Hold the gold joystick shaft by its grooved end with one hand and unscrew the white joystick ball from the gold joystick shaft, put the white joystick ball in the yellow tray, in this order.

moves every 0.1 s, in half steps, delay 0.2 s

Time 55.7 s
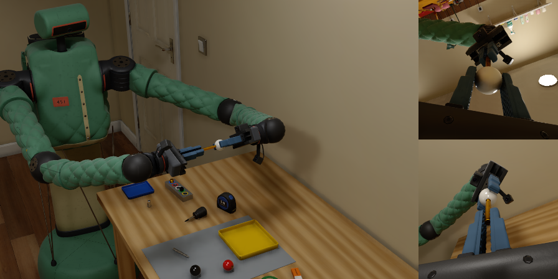C527 R488692614585501552551518416008e347729663 L501692622415498448547454425033e516724770

R494496503435500461500 L500496503572500543500
R497496506468500481500 L499496504535500522500
R497494503491500495500
hold
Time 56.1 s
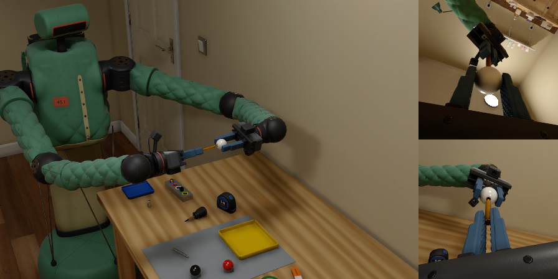C527 R488692614585501552547454424008e348731663 L502692622415498448550524417033e518718772

hold
R489496497 L506496506
R483498495499500501500 L516498512
R486504495493498504500 L514504511501504493500
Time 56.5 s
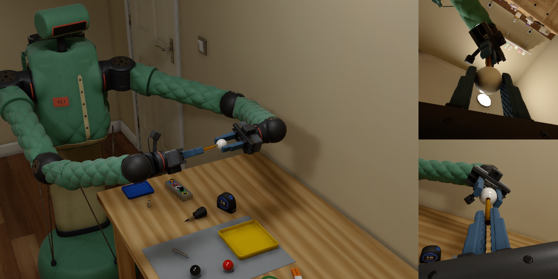C527 R488692614585501552546450426008e349731664 L502692622415498448549529418033e518718772

R491510497485498507500 L507514504501506484500
R494516497478498512500 L504524498501510479500
R494524494472496518500 L506534497502512474500
R494526494468496519500 L507538496501514470500
